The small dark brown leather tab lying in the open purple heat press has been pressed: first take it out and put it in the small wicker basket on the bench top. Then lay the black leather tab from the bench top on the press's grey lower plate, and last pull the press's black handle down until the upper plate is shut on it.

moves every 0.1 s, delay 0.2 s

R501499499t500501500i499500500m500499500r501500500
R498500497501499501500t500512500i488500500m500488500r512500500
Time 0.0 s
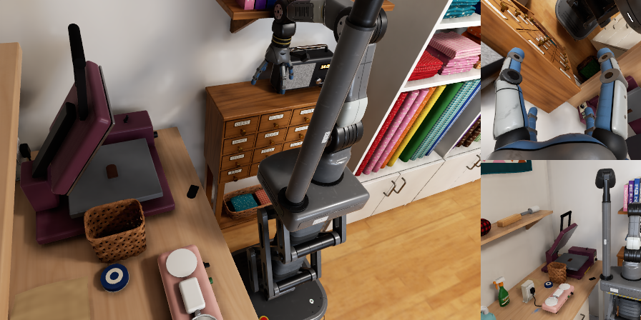C546 R544646488500600500408500461126t500427623i572500623m500572623r428500623e577571430

R492502494502497501500
R483506489504494502500t500511499i490500499m500490499r510500499
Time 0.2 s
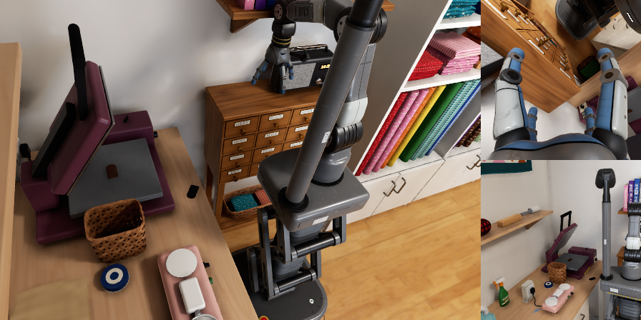C546 R543646487499600500408499460125t500431624i569500624m500569624r431500624e577571430

R473510483507490503500t500507499i490500499m500490499r510500499
R464512477509487504500t500506500i489500500m500489500r511500500
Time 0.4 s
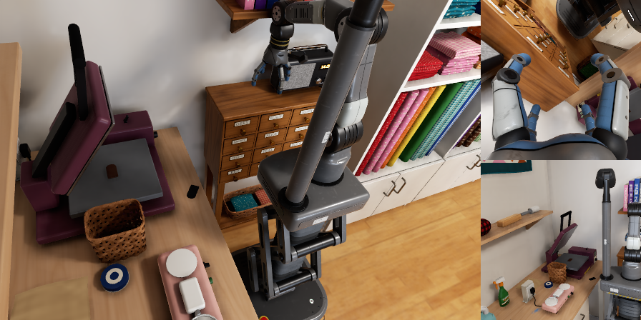C546 R539647485498600503410500457108t500439623i561500624m500561624r439500624e577571429

R458515473510485505500t500505500i488500500m500488500r512500500
R454516471510484505500t500505500i490500500m500490500r510500500
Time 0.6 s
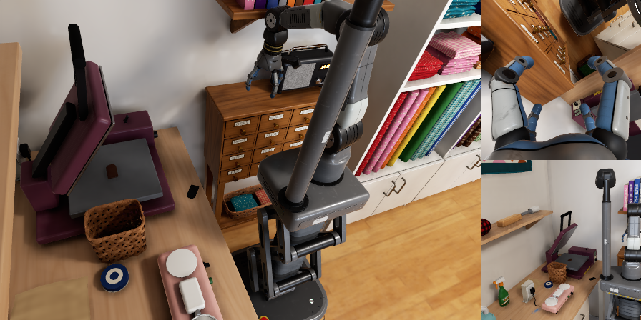C546 R532650480495599509414500448098t500443623i555500623m500555623r445500623e577571426

R453516471510484505500t500506500i495500500m500495500r505500500
R453517471510483505500t500508500i496500500m500496500r504500500
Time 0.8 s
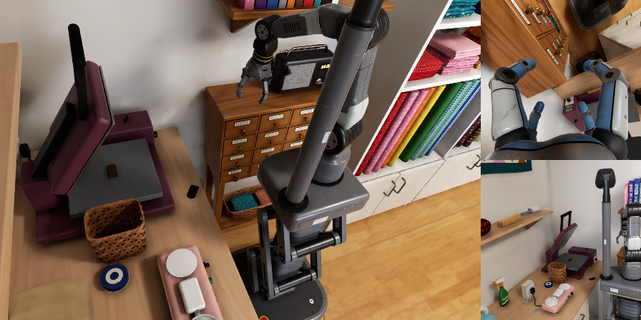C546 R522654474490598516421502438088t500446623i548500623m500548623r452500623e576571425

R453517471511483505500t500498500
R453517471511484505500t500507500i483500498m500483498r517500498
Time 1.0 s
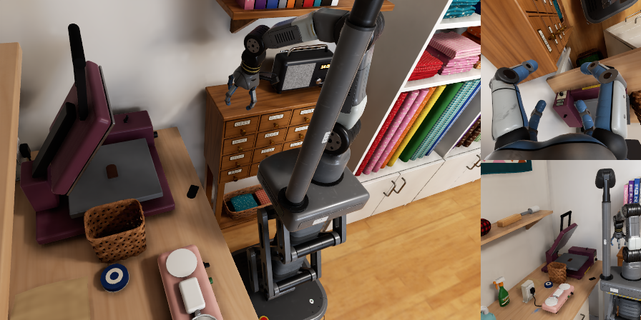C546 R511658467485596522429505429082t500450623i546500623m500546623r454500623e573571424

R453517471511484505500t500503500i499500500m500499500r501500500
R453517471511484505500t500505500
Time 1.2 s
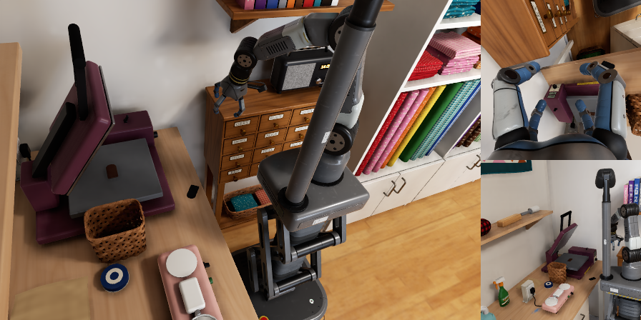C546 R501662461479594528438509422078t500450623i542500623m500542623r458500623e568572424

R453517471511484505500
R453517471512484505500i504500500m500504500r496500500
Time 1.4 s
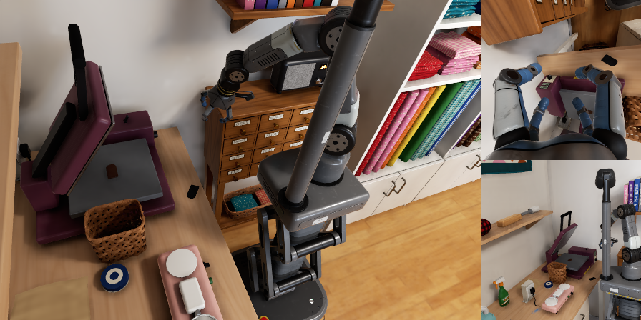C546 R491666454472590532448514416072t500455623i540500623m500540623r460500623e561574423

R453517471512484505500
R452516471512485505500
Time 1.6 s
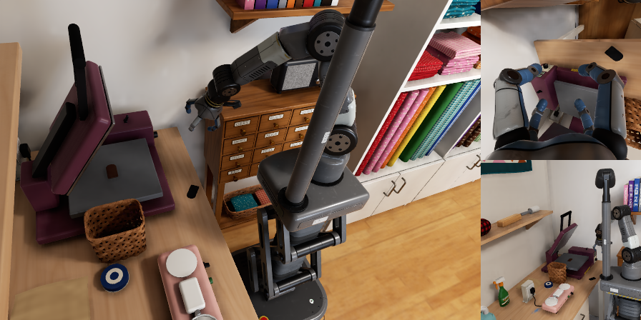C546 R480670448465586536457520412075t500455623i543500623m500543623r457500623e554577421

R452516472513486505500
R452517472513486505500
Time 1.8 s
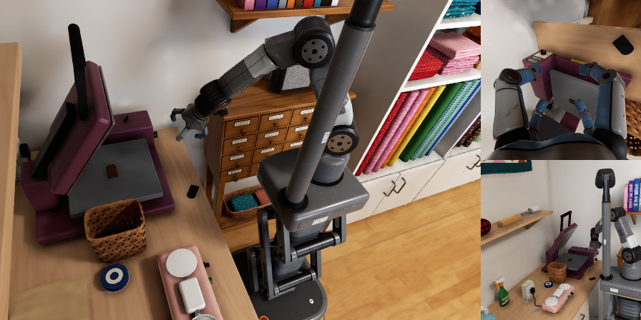C546 R470673441458582539467526409075t500455623i544500623m500544623r456500623e546581419

R452517472513485505500
R453516472513486505500
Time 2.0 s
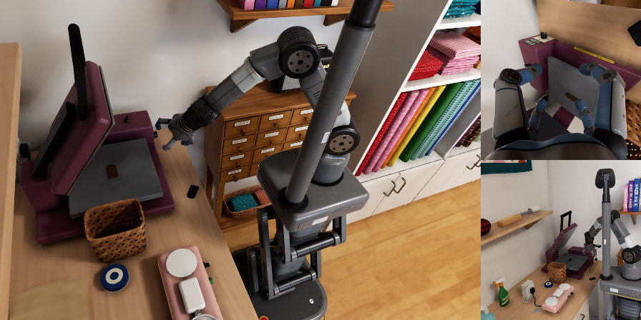C546 R460677434451576542475534409076t500455623i544500623m500544623r456500623e538587415

R453516472513486505500
R456515474513488505500
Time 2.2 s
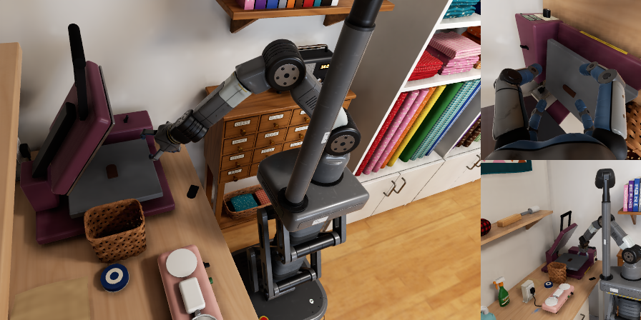C546 R449681428444571543484542411076t500455623i544500623m500544623r456500623e532594411

R461513478512489505500
R470510483509492504500
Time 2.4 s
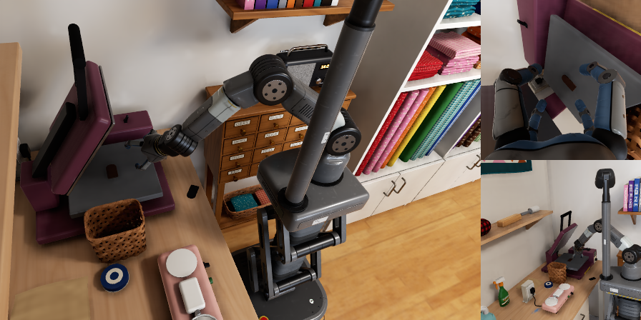C546 R440685422438565544490550414076t500455623i544500623m500544623r456500623e526603407

R480506489506494503500
R489502495
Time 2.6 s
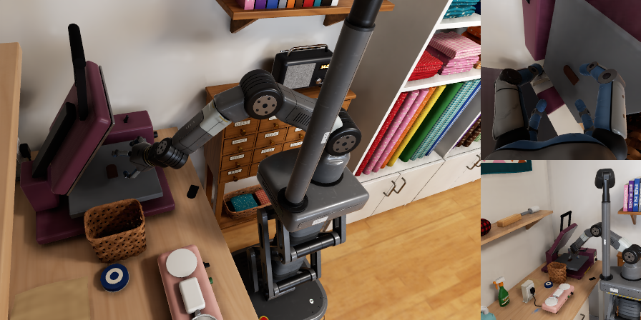C546 R433688417433560544494555417076t500455623i544500623m500544623r456500623e523609404

R497500499502499501500
hold
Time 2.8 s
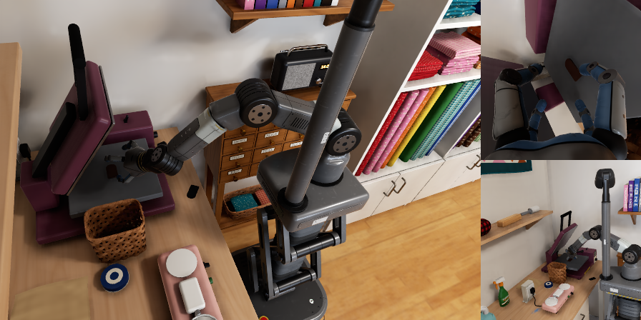C546 R430688416432558544496557418076t500455623i544500623m500544623r456500623e522612404

hold
hold
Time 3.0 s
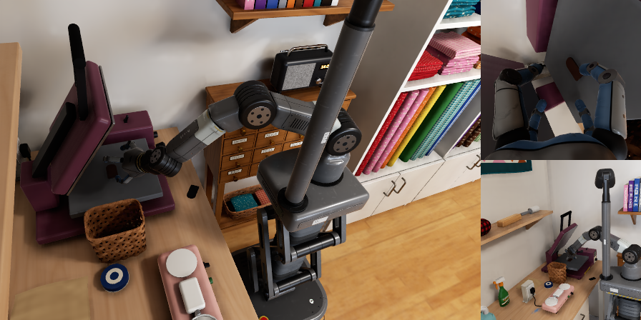C546 R430689416431557545496558419076t500455623i544500623m500544623r456500623e522613403

hold
R501498500
R502497500
hold
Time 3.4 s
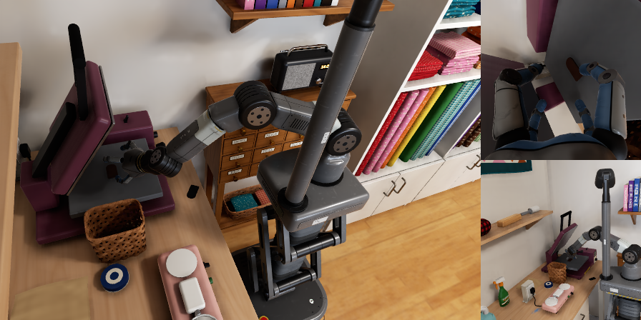C546 R430689416431557545496558419076t500455623i544500623m500544623r456500623e522613403

hold
R500499502
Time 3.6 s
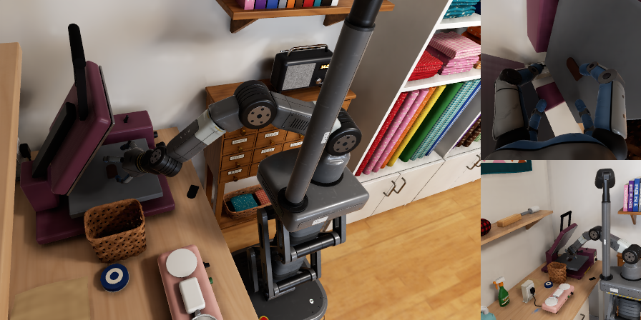C546 R430688416431557545496558419076t500455623i544500623m500544623r456500623e522612403

R493503507
R485507512500499500500
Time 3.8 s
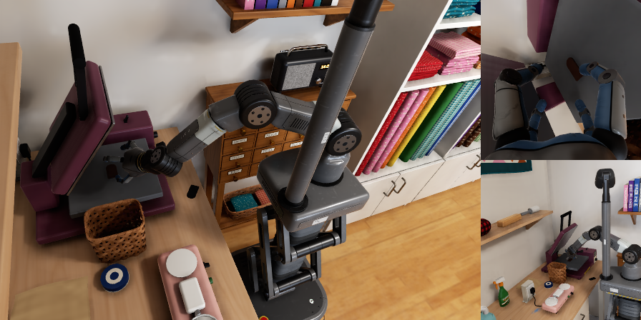C546 R430688416431557545496558419076t500455623i544500623m500544623r456500623e522613404

R479509516
R476510518
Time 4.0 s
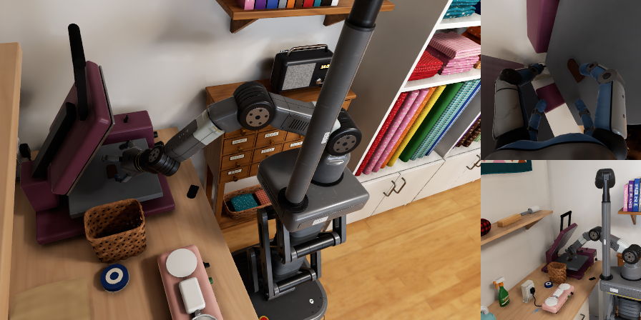C546 R426690418431557544496558419076t500455623i544500623m500544623r456500623e520616405

R478511517500499501500
R482511514
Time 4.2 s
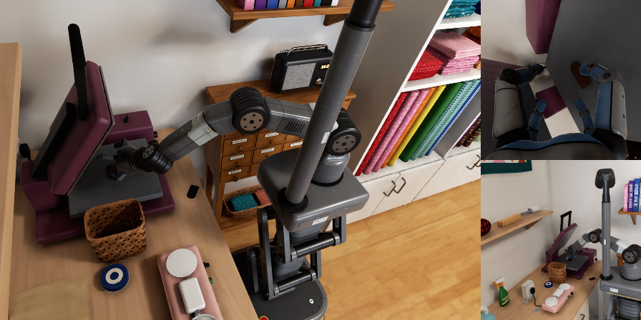C546 R421693422431558544497558419076t500455623i544500623m500544623r456500623e518623407

R490512508
R497512503
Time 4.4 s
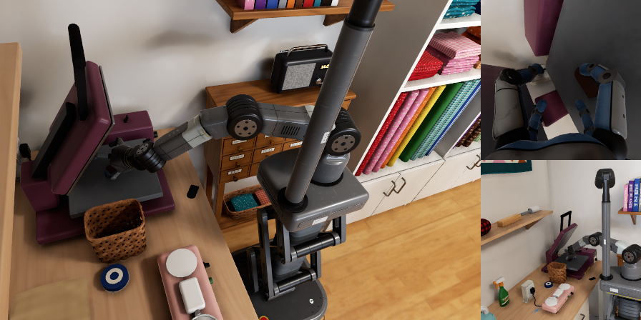C546 R416695425431557544497558419076t500455623i544500623m500544623r456500623e516630409

R502508502499501499500
R506504502499503498500
